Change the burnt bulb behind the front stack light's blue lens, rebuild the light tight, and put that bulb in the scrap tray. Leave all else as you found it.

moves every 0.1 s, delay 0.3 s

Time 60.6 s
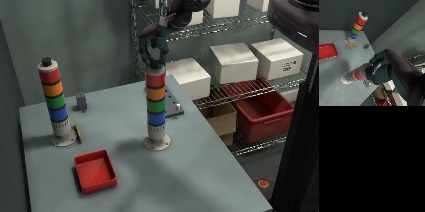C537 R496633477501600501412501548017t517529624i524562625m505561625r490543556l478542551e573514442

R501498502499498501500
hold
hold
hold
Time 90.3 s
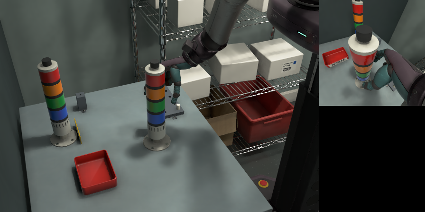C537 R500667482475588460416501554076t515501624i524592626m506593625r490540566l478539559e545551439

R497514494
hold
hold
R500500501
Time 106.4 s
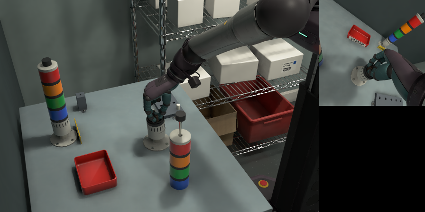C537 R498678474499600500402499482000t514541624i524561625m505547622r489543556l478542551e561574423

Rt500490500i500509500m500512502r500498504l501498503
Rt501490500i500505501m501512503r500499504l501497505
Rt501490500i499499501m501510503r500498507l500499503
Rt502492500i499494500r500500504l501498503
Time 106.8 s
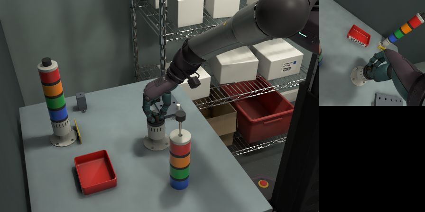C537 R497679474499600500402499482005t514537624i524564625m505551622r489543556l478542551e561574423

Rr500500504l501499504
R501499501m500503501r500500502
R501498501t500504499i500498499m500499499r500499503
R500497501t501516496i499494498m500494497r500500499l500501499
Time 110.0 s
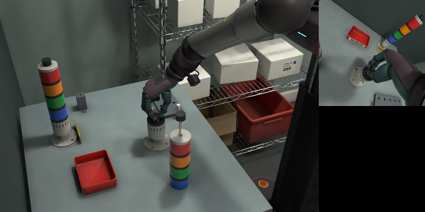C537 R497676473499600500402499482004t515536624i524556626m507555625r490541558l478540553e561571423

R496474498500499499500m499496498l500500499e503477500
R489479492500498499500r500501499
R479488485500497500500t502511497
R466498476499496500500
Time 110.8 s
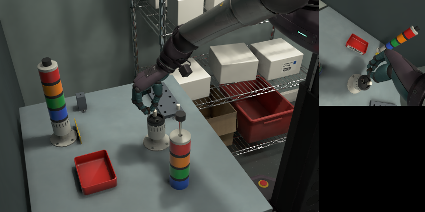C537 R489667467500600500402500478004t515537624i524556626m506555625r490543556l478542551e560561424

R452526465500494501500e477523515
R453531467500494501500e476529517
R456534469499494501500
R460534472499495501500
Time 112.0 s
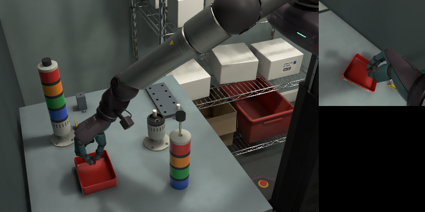C537 R452689440500600500407500463003t515537624i524556626m506555625r490543556l478542551e542579439

R501505501
R501512501
R500521501e498520506
R500527501e497527508
R501525501
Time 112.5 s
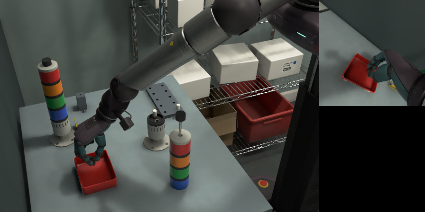C537 R452690440500600500407500463003t515537624i524556626m506555625r490543556l478542551e541580439

R501519502t501510497i498492497
R501512501
R501508502
hold
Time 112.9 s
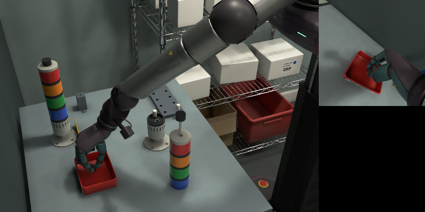C537 R452698440500600500407500463003t515537624i524556626m506555625r490543556l478542551e541587441

hold
R501503501
hold
hold
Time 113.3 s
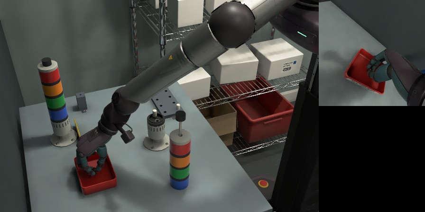C537 R452700440499600500407499463003t514537624i524555626m506555624r490543556l478542551e540589442

Rt501505499i499497499m500499500
Rt501500500i500500501m500499500
Rt500498500i500502500m500502500
Rt500496500i500504500m500504500
Rt500493499i501511499m500509500r500499502l500499501
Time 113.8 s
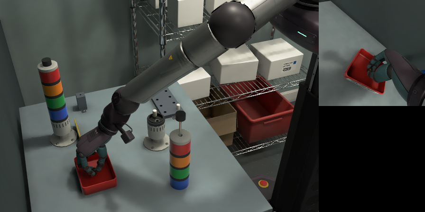C537 R452700440499600500407499463003t514537624i524555626m506555624r490543556l478542551e540589442

Rt501493500i500510499m500510501r500498506l501498505
Rt501496500i499506500m500506501r500498506l501499504
Ri499500500r500497504l501498504
Rr500500504l500499504
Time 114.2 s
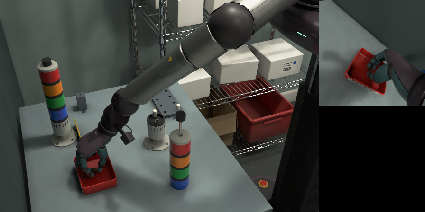C537 R452701440500600500407500463012t514532624i525560626m506559624r490543556l478541551e540590442

Rt500501500l500499504
R501495501r500501504l500501503
R501489501l501500502
R501479502
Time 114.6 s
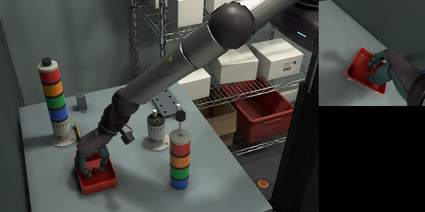C537 R452701440500600500407500463022t515528624i524565625m506565625r490539562l479539556e540590442

R502468503
R506464511e503473490
R513469522e506477489
R521478537e506484491
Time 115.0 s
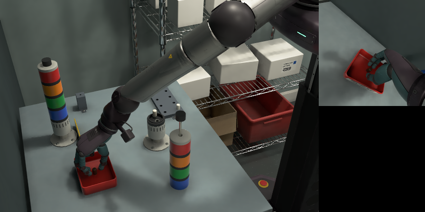C537 R452699440499600500407500463021t515529624i524565625m506565625r490540566l479539560e541587441

R528486549e506489493
R533490558e501495498
R536492562e500497500
R537492563e496500504
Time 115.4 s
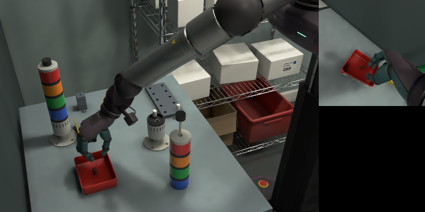C537 R455688445499600500407499463021t515529624i524565625m506565625r490540566l479539560e543579437

R537493564e493502507
R539495563e491506510
R542496561500501499500e491506510
R545497558500502499500e491508511
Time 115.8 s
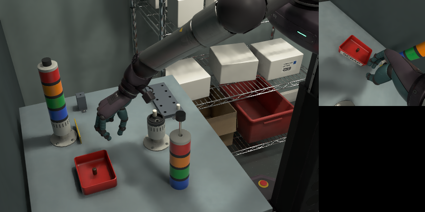C537 R466685465499600500407499463021t515529624i524565625m506565625r490540566l479539560e544577437

R548500555500503499500e491512512
R551502552500504499500e491514513
R554504550500505500500e491517514
R556506547499506500500e490519516
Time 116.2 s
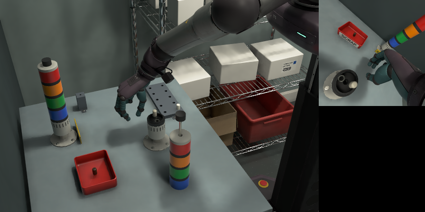C537 R479684485500600500407500464021t515529624i524565625m506565625r490540566l479539560e541579440

R557507545500506500500e491524518
R553508541500505499500e491524519
R546510534500505499500e492523519
R534513525e494521517
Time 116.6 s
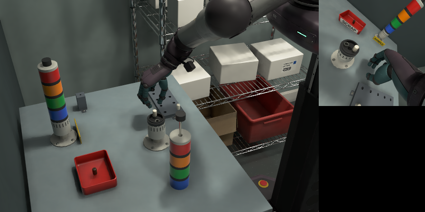C537 R497685502500600500405500469021t515529624i524565625m506565625r490540566l479539560e538584444

R521516515e497519513
R510514508
R504509503
hold
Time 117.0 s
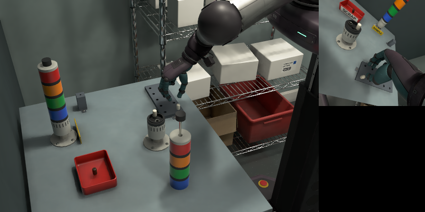C537 R512688514500600500403500475021t515529624i524565625m506565625r490540566l479539560e535592450

hold
hold
R501505501
R502510500
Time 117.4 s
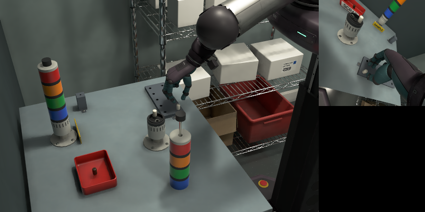C537 R514692516500600500403500475021t515529624i524565625m506565625r490540566l479539560e535596452

R502514500
R502515500
R501514500
R501512501
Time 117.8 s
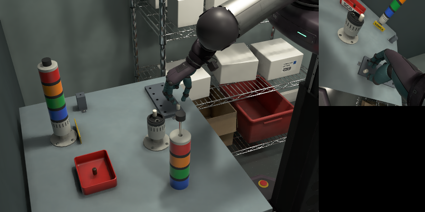C537 R515694516501600500403501475021t515529624i524565625m506565625r490540566l479539560e535596453

R500508501
hold
hold
hold
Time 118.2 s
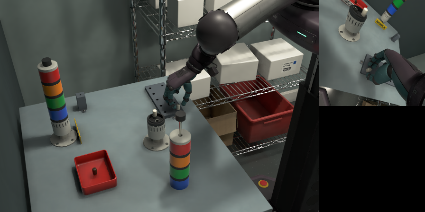C537 R515699516501600500403501475021t515529624i524565625m506565625r490540566l479539560e535599454

Rt500505500i500495500m501495500
hold
Ri500495500m500495500
Rt500504500i500494500m500494500
Rt500504500i500495500m500494500
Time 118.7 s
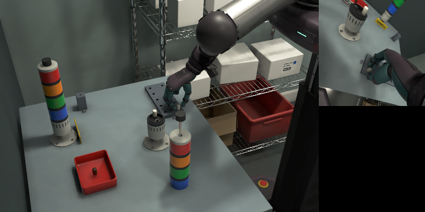C537 R515700516501600500403501475016t515531624i524563626m506563626r490540566l479539560e535600454

Rt500504500i500494500m500494500
Rt500499500i499499500m500494500
Rt501504499i499497499m500498499
Rt501509497i499496498m500497498r500500498l500501498
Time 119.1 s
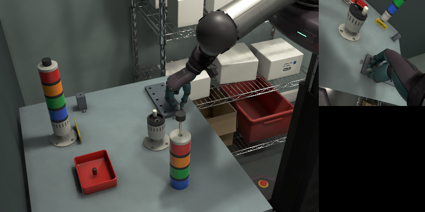C537 R515699516501600500403501475006t515535625i524557626m507556626r490540566l479539560e535600454

Rt501513496i499495498m499497497r500500497l500500497
R501499500t501510497i499496498m499497498l501500497
R501495500r500500497l501500497
R501490500i499495498r500500497e501496496
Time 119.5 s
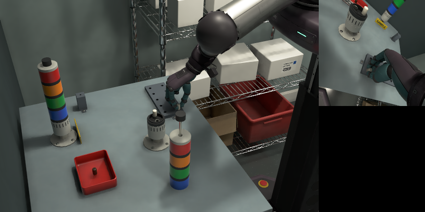C537 R515699516501600500403501475005t515535624i524556626m507555626r490540565l479539559e535600454

R501485501l500500498e501494495
R500479500i499494498r500500497l500500498
R499470498l500500498
R497461493i498494498r499500497l500501498
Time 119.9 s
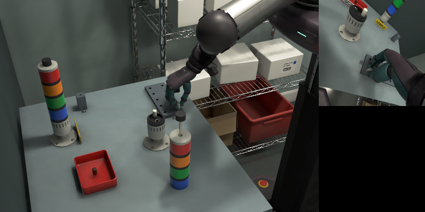C537 R515698516501600500403501475004t515536624i524556625m506554625r491540562l479539555e535599454

R492458480l500501498e507462475
R486459465t502509497m500497498r500501498e517458465
R481462453l500501499
R479463447i499493498r500501499l500501499
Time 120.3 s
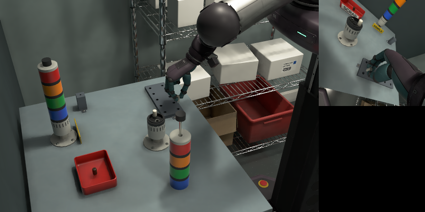C537 R514688515500600500403500475003t514537624i524556625m506554625r490540559l479540553e535593451

R477465444r499501499
R477468443t501509497l500501499e536448467
R477477443r500501499e536459472
R478488445i498492497r500502499e533469476
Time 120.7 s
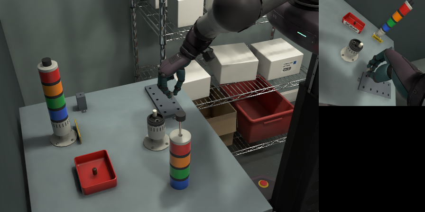C537 R508675499500600500403501475003t515537624i524557626m506554625r490541557l478541551e542578439

R482501455t502510497m500496499e523487485
R487511468
R493517482
R497517493
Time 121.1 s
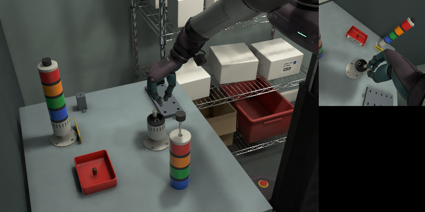C537 R500668480501600500403501475003t514537624i525556626m506554625r490543556l478542551e553563429

R499512499
hold
hold
R501500501
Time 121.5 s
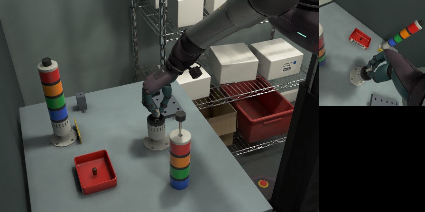C537 R498673474501600500403501475002t514537624i525556626m506554625r490543556l478542551e556564427

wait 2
R500502501
R499505501
R499506501
R499506501
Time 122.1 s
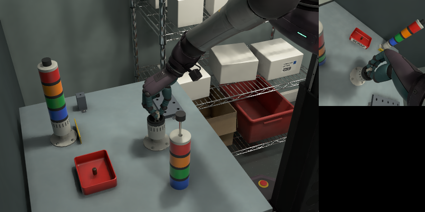C537 R498674473501600500403501475002t514537624i525556626m506554625r490543556l478542551e556565427

hold
hold
R501500502
hold
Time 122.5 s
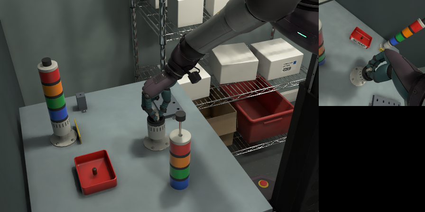C537 R497676473501600500403501475002t514537624i525556626m506554625r490543556l478542551e556566427

Rt503510497i497492497m500497498
hold
R501500501t504515495i497489496m500495497
R501501501t504518493i497488495m500494497
R501502501t504519493i497487495m500493497
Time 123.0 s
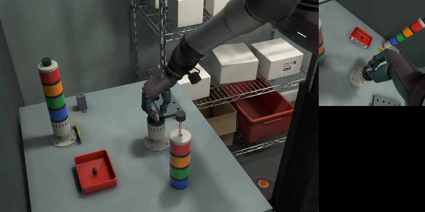C537 R497677473501600500403501475003t514537624i525556626m506554625r490543556l478542551e555567427

R500503501
R500503501
R500504501e501507499
R501505501
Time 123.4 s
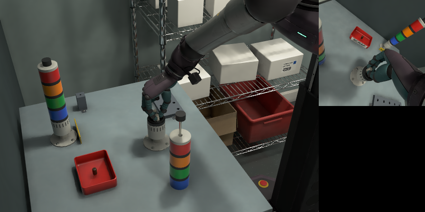C537 R497677473501600500403501475002t515538624i524556626m506554625r490543556l478542551e555567427

R501506501
R501507501
R501508501
R501508501
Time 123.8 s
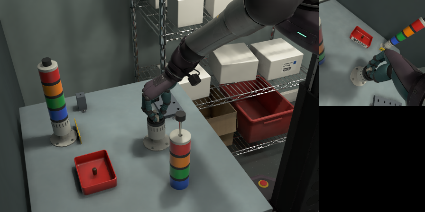C537 R497678473500600500403500475002t515537624i524556626m507553625r490543556l478542551e556569427

hold
hold
R501503501t502514495i498492497m499494497
R501499501t500505499i499497499m500498499
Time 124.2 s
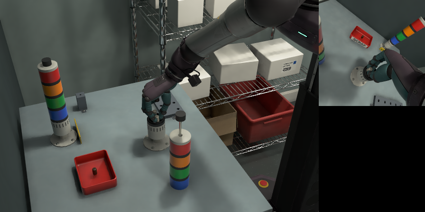C537 R497678473500600500403500475002t515537624i524556626m507553624r490543556l478542551e556570427

R501498501t500499500i500501500m500501500
R501497501t500497500i500503500m500504500
R501494501t500496500i500505500m500506500
R501488502t500483500i501518499m500521500r500498504l500498504
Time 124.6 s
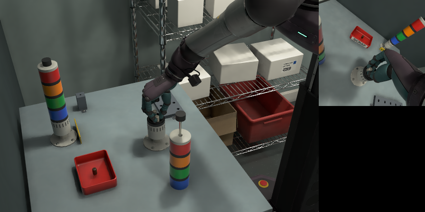C537 R497678473500600500403500475003t515536624i524556626m506553624r490543556l478542551e556569427

R501479502t501472500i499527499m500529500r500499503l500499503e504482498
R501473501499501500500t500470500i499530500m500532501r500498507l501498506e505477499
R504474498498503500500t500480500r500500504
R508480494497506501500t500491500m500510500r500500504l500500503
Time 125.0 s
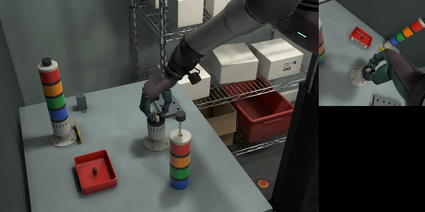C537 R497676473501600500403501475025t515526625i525567626m506566625r490542558l478541552e556567427

R513488489494510501500r500500502l500500502
R518495485492513502500r500500502l500500502
R522500481490516502500
R524502479489518502500r500499501e523494488
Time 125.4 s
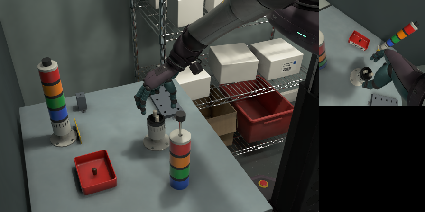C537 R499668472500600498402499479076t515501625i524592626m506592625r490542563l478540557e558560426

R526504477488519502500r500499501l501500501e526497487
R526506478488519502500e527499486
R525512479488519502500e525505487
R523519481488519502500r500500501e523512487
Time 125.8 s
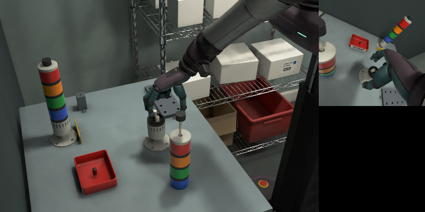C537 R505668465496599487400496498076t515501625i524592626m506593625r490541565l478539559e564556423

R521528483488520502500e522522487
R520534484488520502500
R520539484488519502500
R519541485488519502500
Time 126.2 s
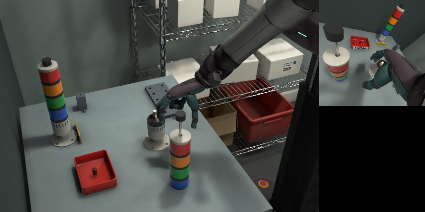C537 R513672457490596475402495521076t515501625i524592626m506593625r490540566l479539560e573557419

R518539487489518502500e519534492
R516534489491516502500
R512525492493512501500
R508517494495508501500
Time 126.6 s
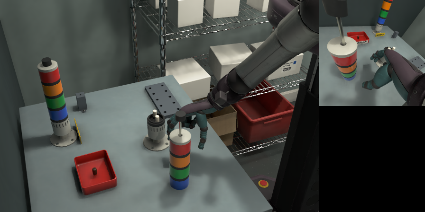C537 R519685451481592465409497542076t515501625i524592626m506593625r490540566l479539560e579567415

R505509498
hold
hold
hold
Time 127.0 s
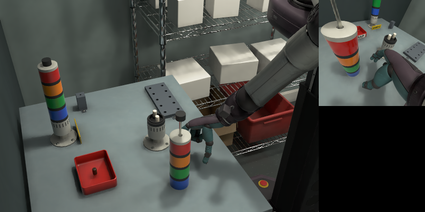C537 R523693448474588461416500554076t515501625i524592626m506593625r490540566l479539560e583576414

hold
R497502497
R494505491
R488509484
R485512479
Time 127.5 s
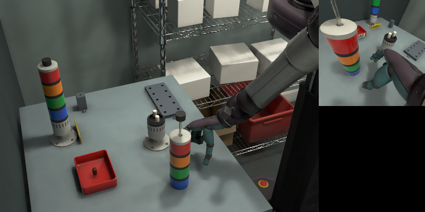C537 R523694448474588460416500555076t515501625i524592626m506593625r490540566l479539560e584576414

R483514476
R482515475e507511499
R485513478
R489510483
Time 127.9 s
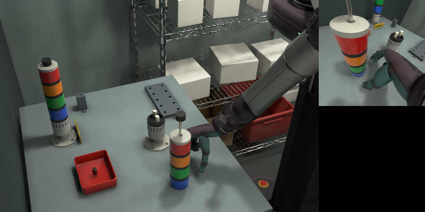C537 R519697442474588460416500555076t515501625i524592626m506593625r490540566l479539560e584578414

R493505491
R497502496
hold
hold
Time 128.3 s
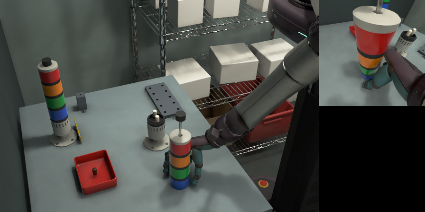C537 R514701435474588460416500555076t515501625i524592626m506593625r490540566l479539560e586581414

hold
R501499502t500505500i500495500m500494500
Rt500511500i500489500m500488500
Rm500488500
R501499502t500510500i500489500m500488500
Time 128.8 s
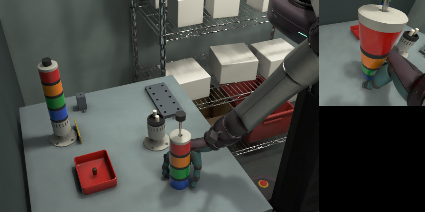C537 R514702434474588460416500555076t515501625i524592626m506593625r490540566l479539560e586582414

Rt500509500i500496500m500495500
Rt500502500i500495500m500501500
Rt500506499i500496499m500496499r500500499
Rt501522496i499488498m500488497r500500497l500500498
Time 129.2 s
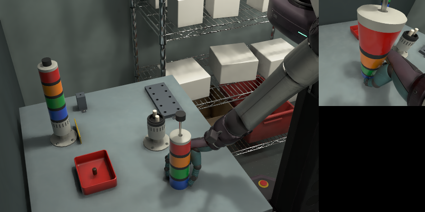C537 R514702434474588460416500555052t515512625i524580626m506579625r490540566l479539560e586582414

Rt503537490i498481496m499481495
Rt504541488i498479496m499480494r500500497l500500497
R500496501501500500500t504543486i498476495m499478493r500500497
R500492501t504542486r500500497l501501498
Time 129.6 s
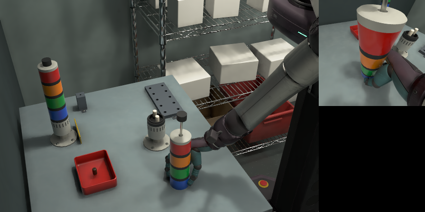C537 R514702434474588460416500555049t515514624i524578625m506578625r490540565l479540559e586582414

R500487501501500499500t503539488i498478495m500480494r500500497l501501498
R501482501501500499500t503533491i498482496m500483495r500500497l501501498
R501475501t502525495i498486498m500487497l500500498
R501469502t502518497i498489498m500490498r500501497l500500498
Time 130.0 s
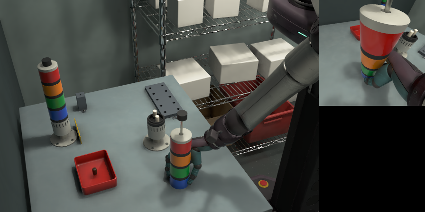C537 R514701434474588461416500555047t515515624i525578625m506577625r490540561l479540556e586581414

R500466501t501513498i498492499m501492499l500500498
R500467501t501510499i499493499m501494499l500500498e504470500
R500474501t501512499r499501499l500501498e505477500
R500481501t502521497i499490499m500490498r499502499l500501499e505484500
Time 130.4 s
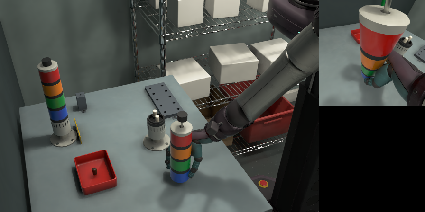C537 R514693434475589462416500555049t515514625i524578625m506577625r490541558l479540553e586574413

Rt503533493i498484497m500485496e500491501
Rt504540489i498480496m499481494
Rt504539489i498481496m499482494
R501498501t504536490
